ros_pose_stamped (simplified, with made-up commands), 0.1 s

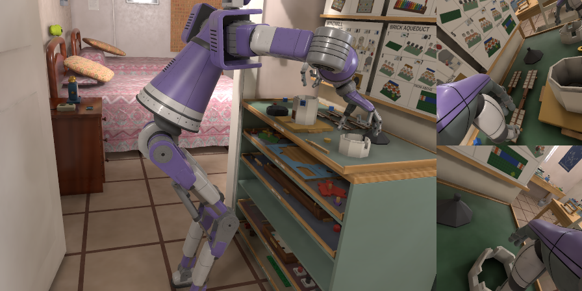R 465 -312 894, 0 0 -100, 84 -55 0, 96, tips 15 -11 124, 24 104 124, 6 105 125, -10 40 66. L 530 130 965, 0 0 -100, -71 71 0, 26, tips 15 -26 124, 24 -67 125, 6 -67 125, -10 -40 66. Base. Camera -337 -1264 1235, 29 89 -35, 96 -29 5
right_pose: {position: {x: 0.4646, y: -0.3119, z: 0.8943}, orientation: {x: 0.880, y: 0.476, z: 0.002, w: 0.001}}
right_gripper: {position: 0.0960}
right_thumb: {thumb_x: 0.0150, thumb_y: -0.0105, thumb_z: 0.1235}
right_index: {index_x: 0.0239, index_y: 0.1039, index_z: 0.1245}
right_middle: {middle_x: 0.0064, middle_y: 0.1045, middle_z: 0.1255}
right_ring: {ring_x: -0.0099, ring_y: 0.0403, ring_z: 0.0661}
left_pose: {position: {x: 0.5303, y: 0.1298, z: 0.9650}, orientation: {x: 0.383, y: -0.924, z: 0.002, w: 0.000}}
left_gripper: {position: 0.0259}
left_thumb: {thumb_x: 0.0147, thumb_y: -0.0262, thumb_z: 0.1245}
left_index: {index_x: 0.0236, index_y: -0.0671, index_z: 0.1253}
left_middle: {middle_x: 0.0059, middle_y: -0.0670, middle_z: 0.1253}
left_ring: {ring_x: -0.0099, ring_y: -0.0404, ring_z: 0.0661}
base: {forward: 0.0000, left: 0.0000, turn_left: 0.000}

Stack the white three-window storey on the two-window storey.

right_pose: {position: {x: 0.4635, y: -0.3128, z: 0.8808}, orientation: {x: 0.881, y: 0.474, z: 0.002, w: 0.001}}
right_thumb: {thumb_x: 0.0150, thumb_y: -0.0107, thumb_z: 0.1234}
right_index: {index_x: 0.0239, index_y: 0.1041, index_z: 0.1244}
right_middle: {middle_x: 0.0063, middle_y: 0.1041, middle_z: 0.1253}
right_ring: {ring_x: -0.0098, ring_y: 0.0403, ring_z: 0.0655}
left_pose: {position: {x: 0.5305, y: 0.1298, z: 0.9649}, orientation: {x: 0.382, y: -0.924, z: 0.003, w: -0.001}}
left_thumb: {thumb_x: 0.0148, thumb_y: -0.0261, thumb_z: 0.1245}
left_index: {index_x: 0.0235, index_y: -0.0668, index_z: 0.1254}
left_ring: {ring_x: -0.0099, ring_y: -0.0404, ring_z: 0.0662}
